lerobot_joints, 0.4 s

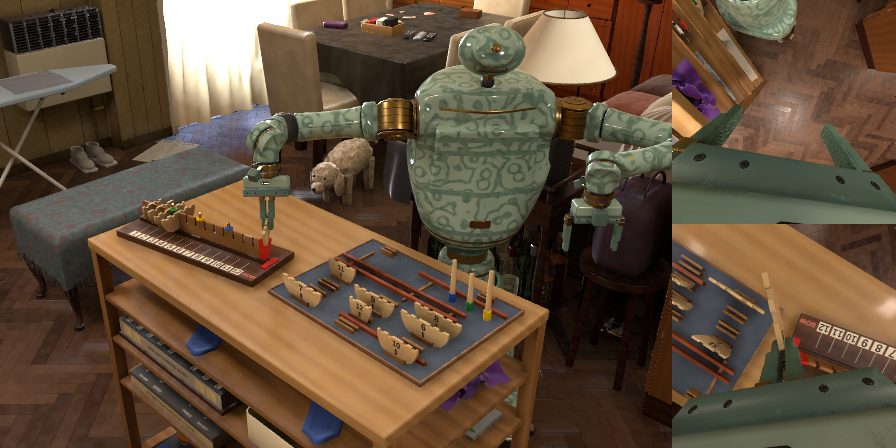R joints 132 106 -109 106 -129 106 -31, 373 -573 159, 30 0 -95, -2 -100 -1, 6. L joints 97 60 -93 132 120 -106 105, 371 234 95, 0 0 -100, 0 100 0, 110. Torso joints 305. Base. Camera 1999 -391 1016, -88 -1 -47, 0 100 -1
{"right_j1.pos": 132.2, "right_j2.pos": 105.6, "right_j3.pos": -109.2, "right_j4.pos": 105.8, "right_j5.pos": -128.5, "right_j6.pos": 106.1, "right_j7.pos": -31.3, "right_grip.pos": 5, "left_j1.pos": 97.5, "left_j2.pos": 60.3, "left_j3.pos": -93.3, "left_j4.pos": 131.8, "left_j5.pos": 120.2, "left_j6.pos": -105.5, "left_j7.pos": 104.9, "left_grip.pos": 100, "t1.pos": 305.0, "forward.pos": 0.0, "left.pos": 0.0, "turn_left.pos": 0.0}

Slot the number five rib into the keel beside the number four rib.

{"right_j1.pos": 128.8, "right_j2.pos": 114.0, "right_j3.pos": -98.6, "right_j4.pos": 99.5, "right_j5.pos": -135.9, "right_j6.pos": 114.3, "right_j7.pos": -40.8, "right_grip.pos": 0, "left_j1.pos": 97.6, "left_j2.pos": 60.3, "left_j3.pos": -93.3, "left_j4.pos": 131.9, "left_j5.pos": 120.3, "left_j6.pos": -105.6, "left_j7.pos": 105.1, "left_grip.pos": 100, "t1.pos": 304.5, "forward.pos": 0.0, "left.pos": 0.1, "turn_left.pos": 0.0}
